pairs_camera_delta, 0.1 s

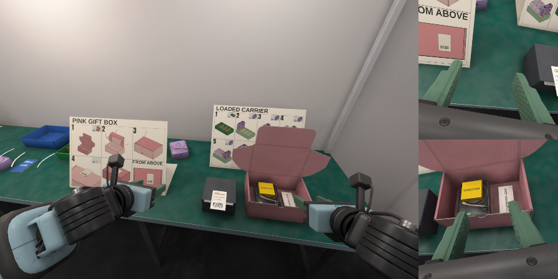R 267 163 444, 2 3 100, 100 2 -2, 50. L -172 136 490, 19 4 98, 97 13 -19, 64. Base. Camera 568, 0 -83 -55

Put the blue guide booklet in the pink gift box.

R: position x=+0 y=+0 z=+0 | L: position x=+0 y=+0 z=+0 | base forward=+5 left=+32 turn_left=+0.0
